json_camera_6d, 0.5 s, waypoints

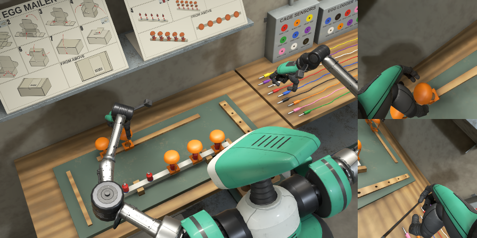R 403 -118 1646, 7 70 71, -79 -39 46, 18, tips 17 24 107, 17 70 108, 6 44 74, -10 40 66, -21 39 59. L -210 42 1646, 8 70 71, 47 61 -64, 66, tips 15 -6 124, 24 -88 125, 7 -88 125, -10 -40 66, -21 -39 59. Base. Camera 1306, -9 -70 -71
{"right": {"position": [0.403, -0.118, 1.646], "rotation": [-0.604, 0.599, -0.526, -0.794, -0.395, 0.462], "gripper": 0.018, "thumb": [0.017, 0.024, 0.107], "index": [0.017, 0.070, 0.108], "middle": [0.006, 0.044, 0.074], "ring": [-0.010, 0.040, 0.066], "little": [-0.021, 0.039, 0.059]}, "left": {"position": [-0.210, 0.042, 1.646], "rotation": [0.881, -0.382, 0.280, 0.468, 0.607, -0.643], "gripper": 0.066, "thumb": [0.015, -0.006, 0.124], "index": [0.024, -0.088, 0.125], "middle": [0.007, -0.088, 0.125], "ring": [-0.010, -0.040, 0.066], "little": [-0.021, -0.039, 0.059]}, "base": [0.000, 0.000, 0.000]}

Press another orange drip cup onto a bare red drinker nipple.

{"right": {"position": [0.403, -0.118, 1.646], "rotation": [-0.604, 0.599, -0.526, -0.794, -0.394, 0.462], "gripper": 0.018, "thumb": [0.016, 0.024, 0.107], "index": [0.017, 0.070, 0.108], "middle": [0.006, 0.044, 0.075], "ring": [-0.010, 0.041, 0.065], "little": [-0.022, 0.039, 0.059]}, "left": {"position": [-0.209, 0.053, 1.656], "rotation": [0.884, -0.380, 0.272, 0.460, 0.605, -0.649], "gripper": 0.065, "thumb": [0.015, -0.006, 0.124], "index": [0.024, -0.088, 0.125], "middle": [0.007, -0.087, 0.125], "ring": [-0.010, -0.040, 0.067], "little": [-0.021, -0.039, 0.060]}, "base": [0.000, 0.000, 0.000]}
